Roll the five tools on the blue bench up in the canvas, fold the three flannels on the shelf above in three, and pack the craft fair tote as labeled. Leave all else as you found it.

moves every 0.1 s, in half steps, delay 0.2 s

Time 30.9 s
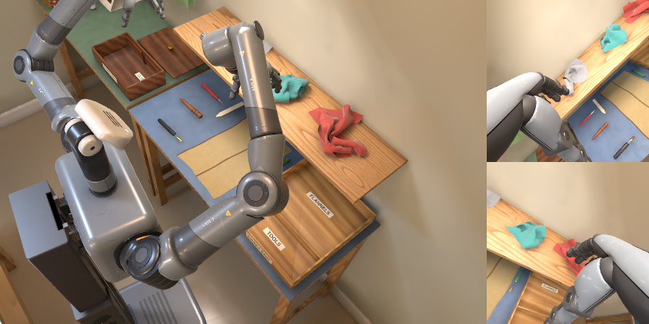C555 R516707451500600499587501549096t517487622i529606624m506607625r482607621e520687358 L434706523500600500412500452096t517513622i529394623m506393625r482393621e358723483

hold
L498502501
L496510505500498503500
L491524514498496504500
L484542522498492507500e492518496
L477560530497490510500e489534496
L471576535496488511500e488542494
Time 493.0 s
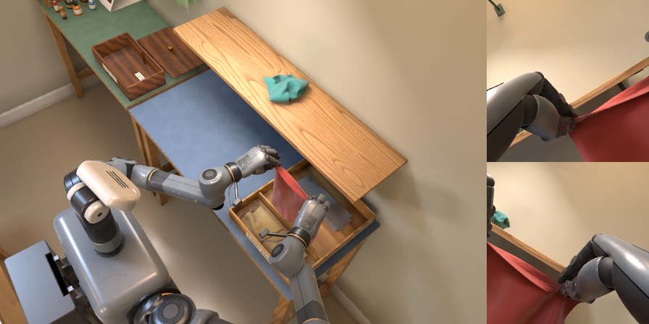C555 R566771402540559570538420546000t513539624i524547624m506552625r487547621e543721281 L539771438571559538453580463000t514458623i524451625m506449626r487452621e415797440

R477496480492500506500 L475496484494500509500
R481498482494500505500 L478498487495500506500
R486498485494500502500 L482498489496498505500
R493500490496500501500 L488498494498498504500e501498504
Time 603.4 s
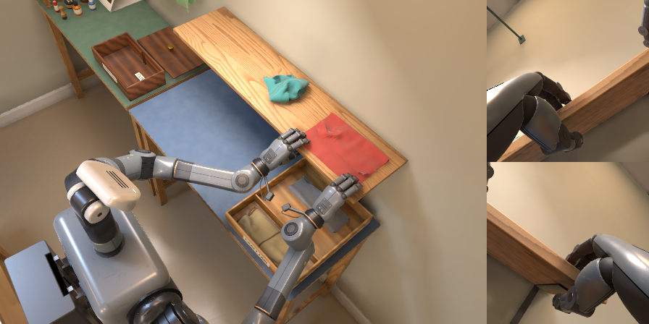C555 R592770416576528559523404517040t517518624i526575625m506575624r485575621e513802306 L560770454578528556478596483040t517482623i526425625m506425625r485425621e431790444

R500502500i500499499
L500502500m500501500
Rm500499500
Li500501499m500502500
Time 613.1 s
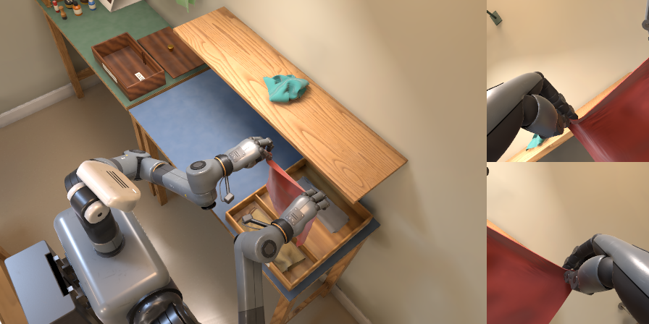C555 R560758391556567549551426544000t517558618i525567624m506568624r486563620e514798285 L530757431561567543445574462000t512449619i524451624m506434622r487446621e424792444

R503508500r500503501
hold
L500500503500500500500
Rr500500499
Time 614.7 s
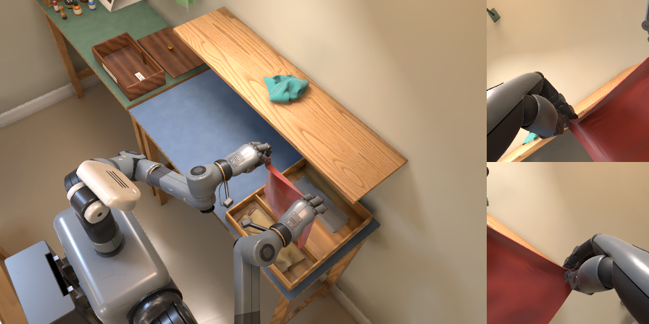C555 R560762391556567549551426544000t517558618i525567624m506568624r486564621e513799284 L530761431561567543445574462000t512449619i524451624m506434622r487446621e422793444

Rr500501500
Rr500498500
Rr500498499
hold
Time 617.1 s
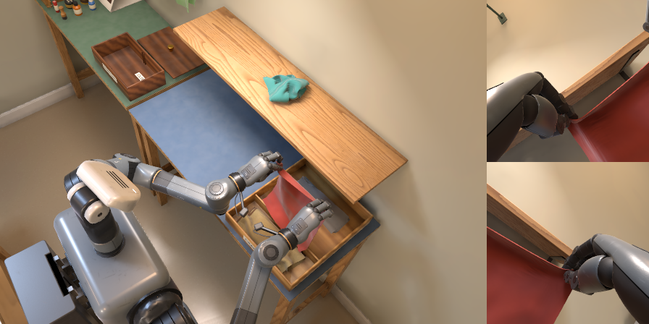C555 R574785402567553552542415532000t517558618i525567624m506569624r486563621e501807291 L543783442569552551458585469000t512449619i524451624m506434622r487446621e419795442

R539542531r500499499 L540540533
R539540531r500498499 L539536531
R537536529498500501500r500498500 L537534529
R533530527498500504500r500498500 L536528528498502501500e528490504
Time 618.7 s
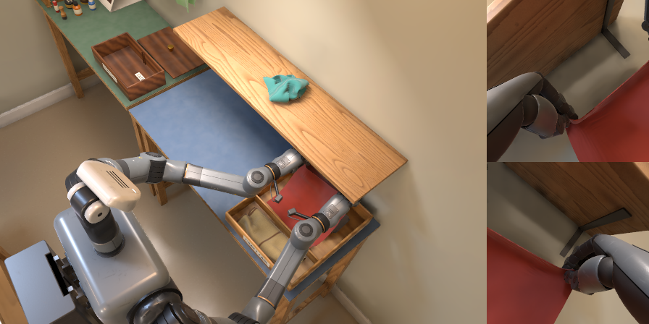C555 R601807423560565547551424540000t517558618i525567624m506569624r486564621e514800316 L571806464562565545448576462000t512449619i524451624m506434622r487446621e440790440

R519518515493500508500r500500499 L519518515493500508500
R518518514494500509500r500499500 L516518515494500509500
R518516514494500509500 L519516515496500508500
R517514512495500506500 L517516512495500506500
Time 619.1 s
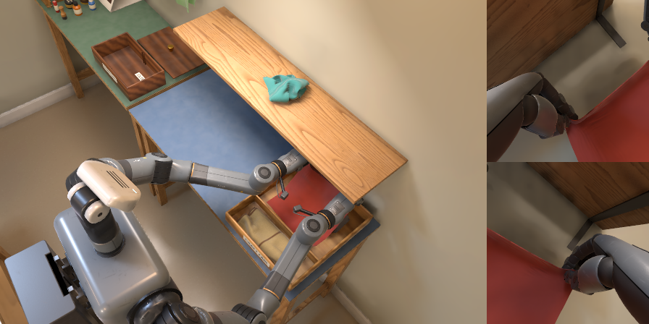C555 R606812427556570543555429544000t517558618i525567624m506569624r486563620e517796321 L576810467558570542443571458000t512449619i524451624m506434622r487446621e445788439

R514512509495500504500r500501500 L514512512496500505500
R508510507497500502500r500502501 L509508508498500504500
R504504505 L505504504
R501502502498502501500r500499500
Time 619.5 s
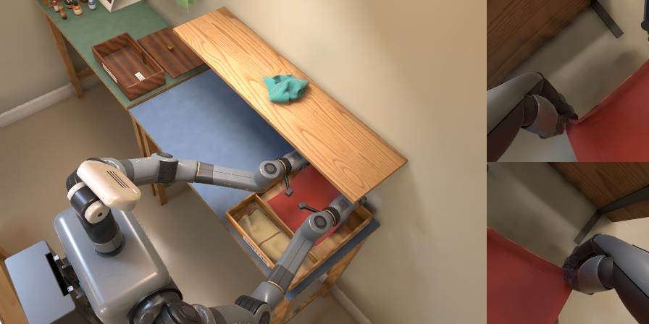C555 R609815429552575541559434546000t517558618i525567624m506569624r486562620e520793326 L579814470554575539440567456000t512449619i524451624m506434622r487446621e450786437

Rr500501500
hold
Rr500501500 L498500501
Rr500499500 L498500501498500501500
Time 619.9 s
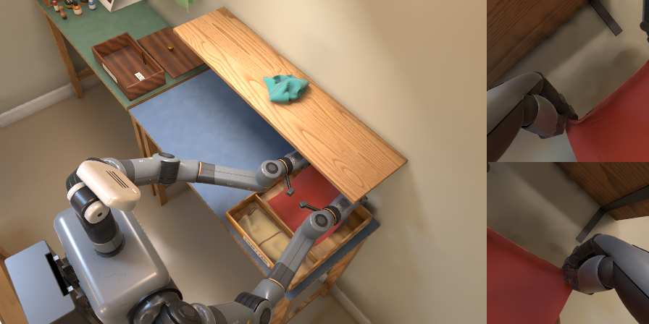C555 R610816430552576540560435547000t517558618i525567624m506569624r486564621e520792327 L580814470554575539439566456000t512449619i524451624m506434622r487446621e451785437

Rr500498499
hold
Rr500501500
Rr500499500
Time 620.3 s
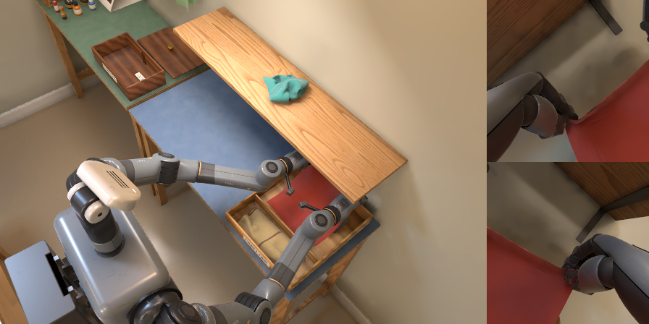C555 R610816430552576540560435547000t517558618i525567624m506569624r486562620e520792327 L580814470553576538439565456000t512449619i524451624m506434622r487446621e451785437

R500496497 L499496498
R498492497502498499500r500499500 L496492498502500499500
R494486495503498498500r500501500 L492486496503500498500
R491480492505498496500r500502501 L490480493504498495500e487500512
R489476488504498495500 L486476488504498495500e482500513
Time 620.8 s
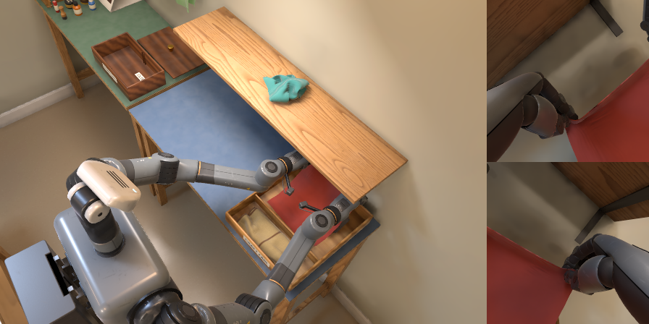C555 R609815430552575541559434547000t517558618i525567624m506569624r486562620e520792326 L579813470554575539439566456000t512449619i524451624m506434622r487446621e450786437

R485476486504500495500r500500501 L482476486505500494500e477506510
R478478481505500494500r500501500e495514466 L477478483505500494500
R473480478505500494500 L471480479504500495500
R469480476504500495500r500502500 L466480475504500495500
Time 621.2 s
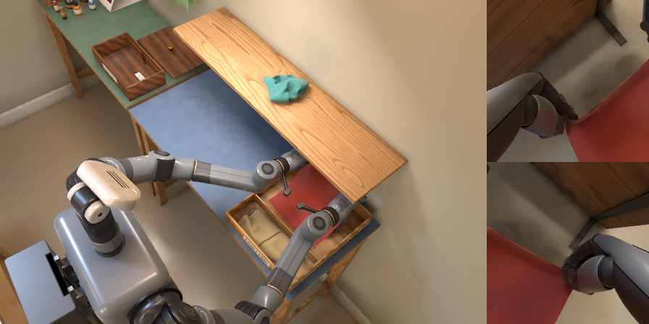C555 R607810427554572543556431545000t517558618i525567624m506569624r486564621e519795322 L576808468557571541442570458000t512449619i524451624m506434622r487446621e447786440

R467482473504500495500r500499500 L465482474504500495500
R465486471504500495500r500498499 L464488472504500495500
R465494471502500499500 L464494472500500497500
R464504472498500504500r500500499 L464504472497500502500
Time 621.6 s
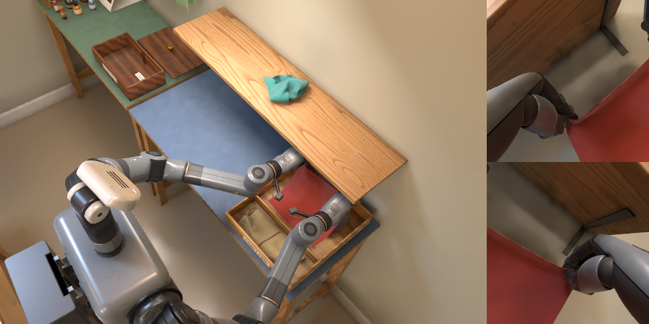C555 R599805421557568546553427543000t517558618i525567624m506569624r486564621e515800312 L569804461560568543445574460000t512449619i524451624m506434622r487446621e438790441

R464514472493500508500r500499500 L464516472494500509500e471508505
R465524471490500513500 L464526472491500514500e472506503
R463530471488500514500r500498500 L462530473489500516500e476508501
R463530471488500514500r500501500 L464530472489500516500e476510498
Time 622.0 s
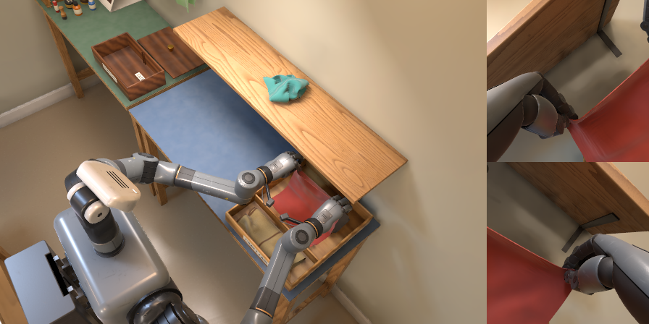C555 R592807416554571544556430545000t517558618i525567624m506569624r486563620e513802306 L562806456557571541442570458000t512449619i524451624m506434622r487446621e433792441

R464530469488500514500r500502501 L463530471489500516500e478510497
R465528471488500514500 L464528472489500516500e479506499
R468526474488502514500r500501500 L466528475489498516500e482506499
R469524476486502518500 L467526477488498517500
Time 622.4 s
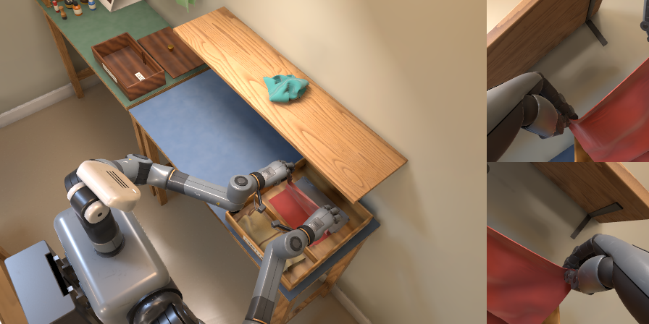C555 R583814409546580538562440551000t517558618i525567624m506569624r486563621e513802297 L554813450548580535435560453000t512449619i524451624m506434622r487446621e427794441

R471522475485500519500 L469526479487500520500
R473520478486500518500r500498500e513488480 L473522481487500520500
R475518481486500515500 L477518483488500517500
R484510485490500510500 L483512488491500512500
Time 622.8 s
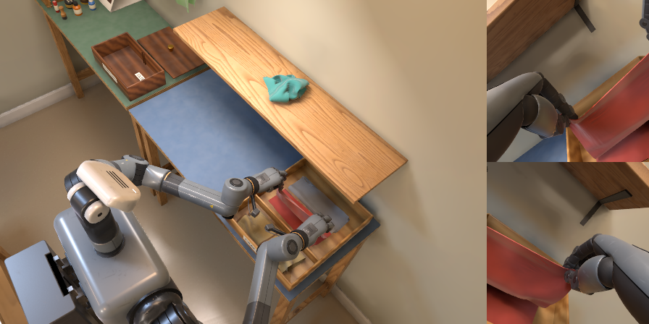C555 R576820404536589529569454556000t517558618i525567624m506569624r486564620e513801292 L546819444538589527428546448000t511449619i524451624m506434622r487446621e424795441

R491504492495500506500r500502500 L490506493496500508500
R498502497r500504501 L495502496
R502500499498502501500r500503501
Rr500499500
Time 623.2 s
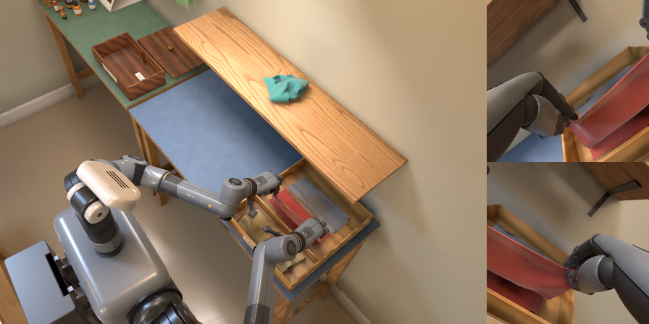C555 R572822401529593524572462559000t517559618i525567624m506569624r486563620e514800290 L543822441530593522425538446000t511449619i524451624m506434622r487446621e423795441

R503498500500500500500
hold
Rr500501500
R500500500 L497502500
R495504496498500501500 L493506498498500501500
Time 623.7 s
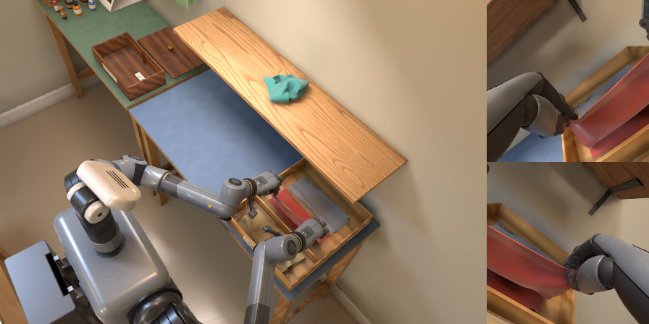C555 R572823401529593523572463559000t517559618i525567624m506569624r486563621e515800290 L543822441530593522425537446000t511449619i524451624m506434622r487446621e423795441

R491508492r500499500 L488510494497500502500
R489512488498502504500r500498499 L484514489496500505500
R489518488496502505500 L487520490496500505500
R494524495495500506500r500500499 L492524493495500506500
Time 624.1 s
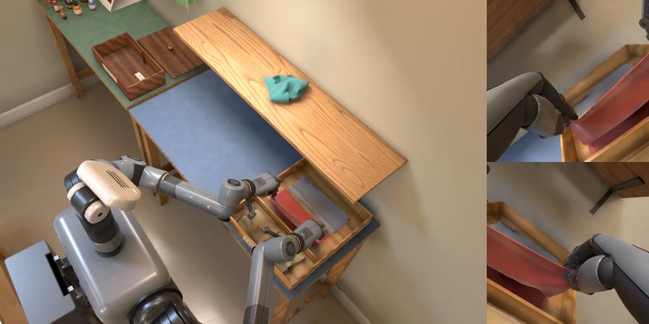C555 R571824400528594522572465559000t517559618i525567624m506569624r486564621e514800289 L541823440529593521424536445000t511449619i524451624m506434622r487446621e422796441

R504526502493500508500r500499500 L501530502494500509500
R514528509492502509500 L511532512493500510500
R521532514493502510500 L519532515493500510500e525492503
R525532516493500510500r500501500 L522532519494500509500e528490504
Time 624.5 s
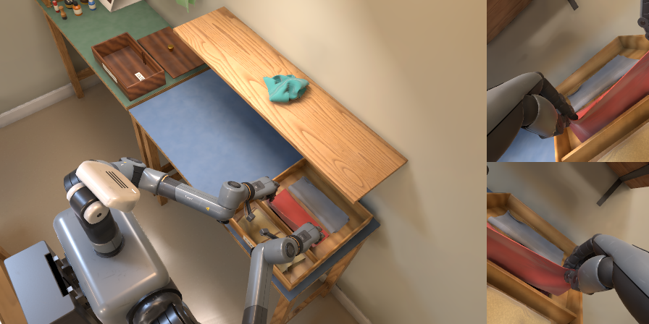C555 R570829399522596518574471560000t517559618i525567624m506569624r486562620e513800289 L540829439523596517422529444000t511449619i524451624m506434622r487446621e422797440

R525530516492500509500r500502501 L522532519494500509500
R526526518493500508500 L523530520493500510500
R527524519494502509500r500499500 L527526522494500509500
R529522521493502508500r500501500 L528522524496500508500
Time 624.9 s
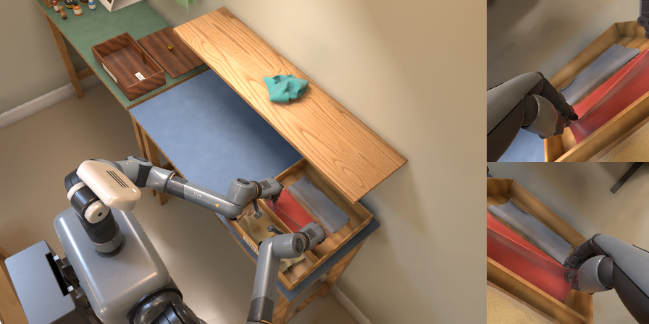C555 R574836402515598512576481562000t517559618i525567624m506569624r486563621e517799295 L544836442516598512421520443000t511449619i524451624m506434622r487446621e427795440

R530520523495500506500 L528520524496500508500
R529518521495500506500 L527518522495498506500
R527514519495500506500r500499500 L526514521495500506500
R526512518496500505500r500498499 L524512522496500505500
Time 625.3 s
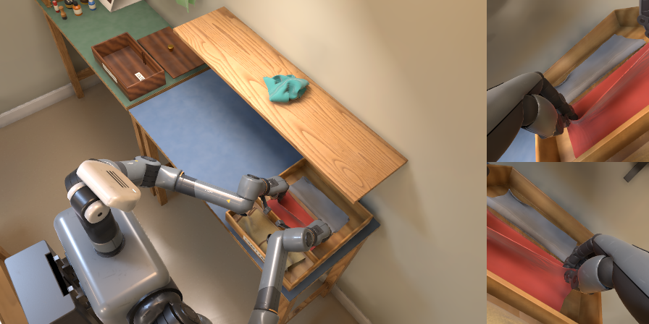C555 R579841406509599507577488563000t517559618i525567624m506569624r486564621e520797303 L550841447510599507420513442000t511449619i524451624m506434622r487446621e434793439

R526510518497500502500 L523510520498500504500
R522508516497502502500r500500499 L522508519498500504500
R521504514r500499500 L518506517498500504500
R520504513498500501500 L516504515
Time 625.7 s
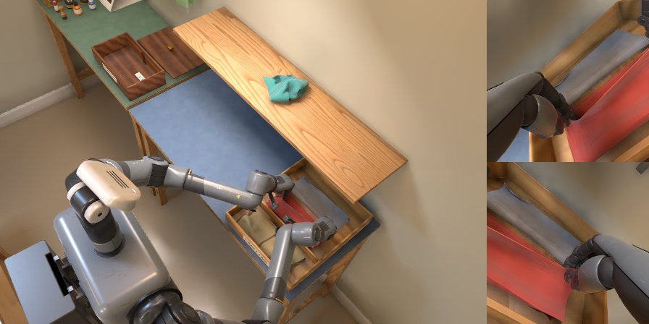C555 R584844410505600504577493563000t517559618i525567624m506569624r486562620e523794311 L555844450506600504419507441000t511449619i524451624m506434622r487446621e441791438

R514504509498500501500 L514502512
R509500506r500501500 L509502508500500500500
Rr500502501
R503498500
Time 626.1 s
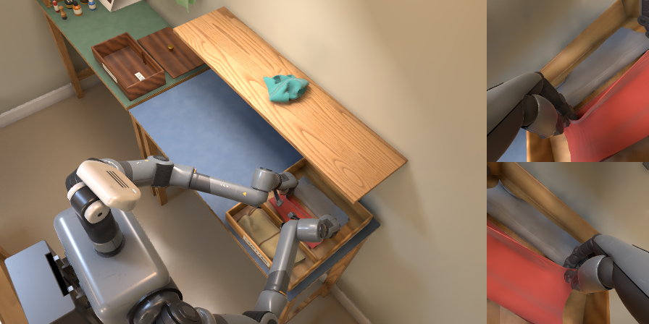C555 R587845413504600503578495563000t517559618i525567624m506569624r486562620e524792316 L558845453505600503419506441000t511449619i524451624m506434622r487446621e445789437

Rr500499500
Rr500501500
hold
Rt503512493i499486496m500494498 Lt508484492i499516492m500502500r500499500
R503500500t501495501i499492498m500496499r500502500 Lt507499499i500503498m500501501r499494500
R504498502t500475505i500497500m500498500r500503500 L502498503t506518504i501487501m500500502r499489500
R507498502t500470506i500500501m500499501 L505498506t505525505i502482501m500499502r499488500
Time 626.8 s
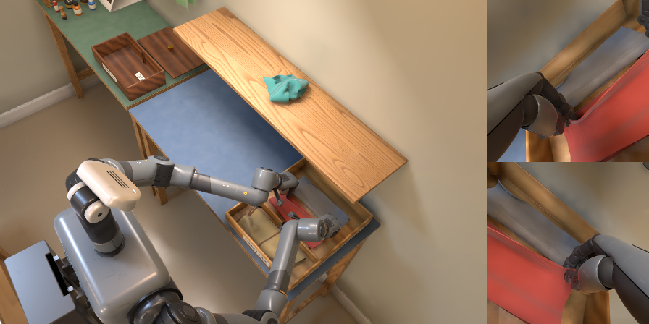C555 R588845413504600503578495563000t517559618i525567624m506569624r486564621e524791317 L558845453505600503419505441000t511449619i524452624m506434623r487446621e446789437

R509496506t500469504 L508498507t506527505i502479501
R510496510t500485502 L511496504500500500500t504518502i501487500
R512496513t500495500 L512496506t501505500i500496500
R512496513 L512496509t499499500i500501500
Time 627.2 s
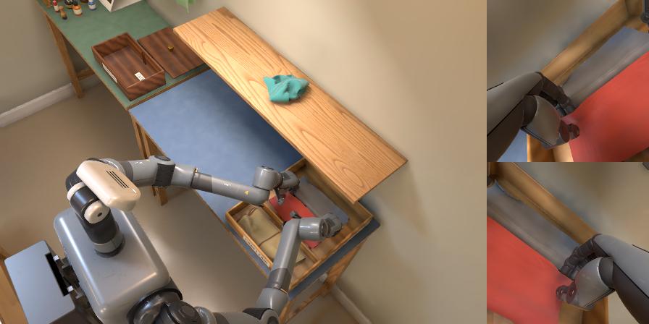C555 R589845414504600503578495563023t517528624i525567625m506567625r486567621e525791318 L559845454505600503419505441023t517473624i525434625m506433625r486433621e447789437

R514496512 L513496510
R514496512 L511496512
R514494512 L512494509
R513494510 L512492509
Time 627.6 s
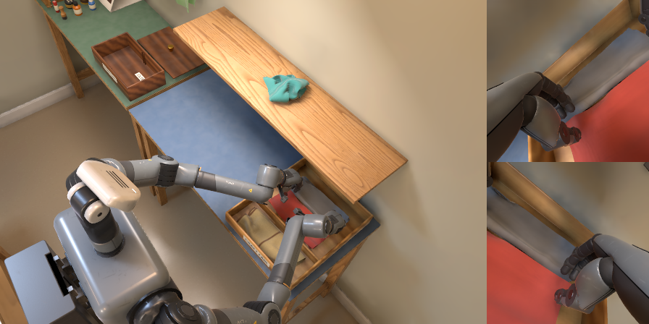C555 R593844417504600503578495563024t517526624i525567625m506567625r486567621e526788323 L562844457504600503419505441025t517474624i525433625m506433625r486433621e450787436

R512488509502500499500 L510486507502500499500
R509482506503500498500 L508482507503500498500
R507476502504500495500 L505478506504500495500e497492512
R504472502504500495500 L502474503504500495500
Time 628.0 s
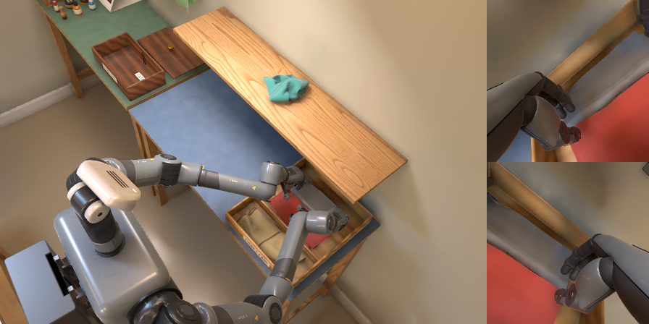C555 R595842419504600503578494563024t517526624i525567625m506567625r486567621e527786325 L564842458505600504419506441024t517474624i525433625m506433625r486433621e452785436

R500472500504500495500 L497472500504500495500
R494472495504500495500e506504475 L492470496504500495500
R484470489505500494500e505510464 L484470489505500494500
R480468483507500492500 L476470485506500491500
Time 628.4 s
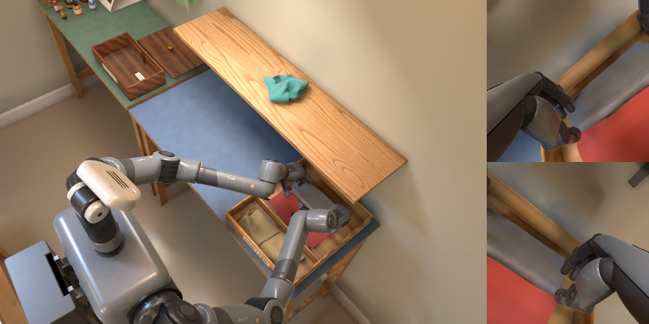C555 R595836419509599507577489563024t517526624i525567625m506567625r486567621e528787322 L564836459509599507420512442024t517474624i525433625m506433625r486433621e450785439

R475466481507500492500 L473466481506500491500
R473466481508500491500 L470466480506500491500
R474468479507500492500 L473468481507500492500
R480474483505500494500 L478474484505500494500
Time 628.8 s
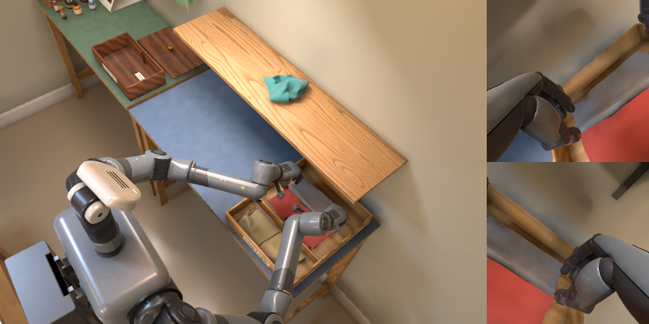C555 R591829416514598511577482562024t517526624i525567625m506567625r486567621e527789315 L560829455515598511421518442024t517474624i525433625m506433625r486433621e444787441

R486482488504500495500 L486480488504500495500
R492492493 L492490493
R496496498 L498496497
hold
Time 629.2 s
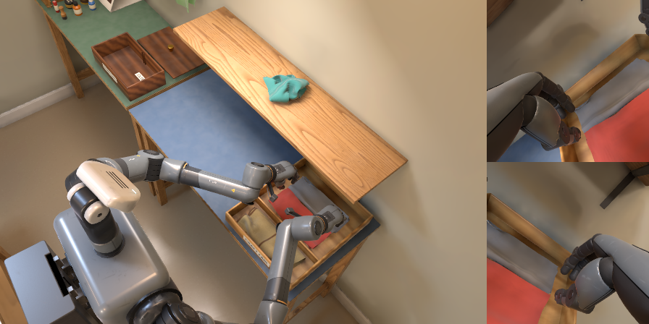C555 R587824412519597515576476561024t517526624i525567625m506567625r486567621e525792307 L556824452520597514422524443024t517474624i525433625m506433625r486433621e437789442

R500500500
hold
hold
R491494494502500499500t500495500i501505500m500505500r500505500 L486494495502500499500t500504500i500495500m500495500r500495500
R479488486505500496500t500490500i501511500m500511500r499511500 L474486489502500496500t500510500i501490500m500489500r499490500
